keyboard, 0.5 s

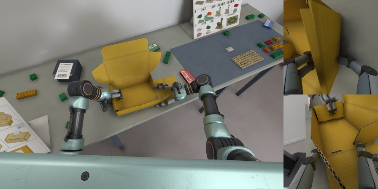R 92 664 353, -87 48 -9, -8 5 100, 103, tips 0 -33 156, 12 72 149, -12 102 129. L -141 658 351, 39 87 29, -87 45 -19, 30, tips 0 23 129, 12 -26 130, -12 -23 131. Base. Head 2 60. Camera 683, 0 87 50, 100 0 0

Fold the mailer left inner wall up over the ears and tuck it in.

R> x3 L> a5 f2 s1 l1 x30 thumb 0 -14 -8 index 0 16 -6 middle 0 12 -7
